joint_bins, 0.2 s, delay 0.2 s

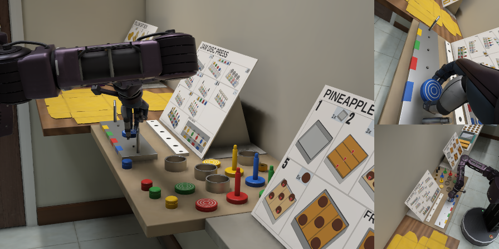R joints 100 45 -112 123 56 -50 59, 463 -60 66, 0 0 -100, 83 56 -1, 40, tips 12 13 104, 20 66 105, 5 66 105, -8 36 47, -18 35 43. Torso joints 574. Base. Camera -443 -1050 463, 73 63 -27, 66 -75 1

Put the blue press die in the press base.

127 127 128 127 127 127 130 79 128 128 128 128 128 128 128 128 128 128 128 128 128 128 128 128 128 128 128
